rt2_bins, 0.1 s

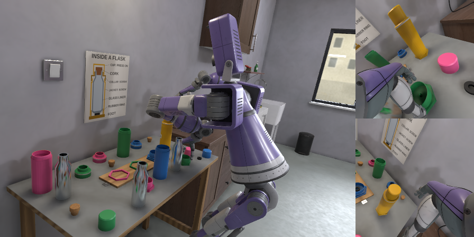R 446 -240 295, 0 0 -100, 96 29 0, 96, tips 15 -11 123, 24 105 124, 6 106 125, -10 40 66. L 296 -54 47, -1 0 -100, -100 -1 1, 73, tips 15 -3 124, 23 -91 125, 6 -91 125, -10 -40 66. Base. Camera -246 1052 571, 47 -85 -24, -85 -51 13

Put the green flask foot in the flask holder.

0 128 128 128 128 128 128 0 128 128 128 128 128 128 128 128 128 128 128 128 128 128 125 128 127 128 83 128 129 128 128 128 128 128 129 128 128 128 129 128 128 128
